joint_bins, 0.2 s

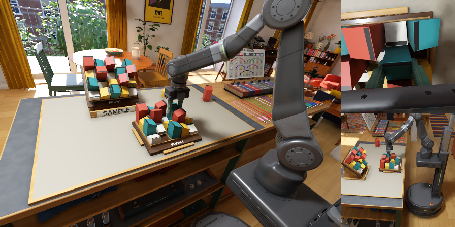R joints -34 35 86 0 59 34, 503 221 114, 0 0 -100, 1 -100 0, 44. Torso joints 488. Base. Camera -74 625 515, 71 -48 -51, -48 -87 14

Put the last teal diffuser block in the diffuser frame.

128 131 129 128 124 128 76 128 128 128 128
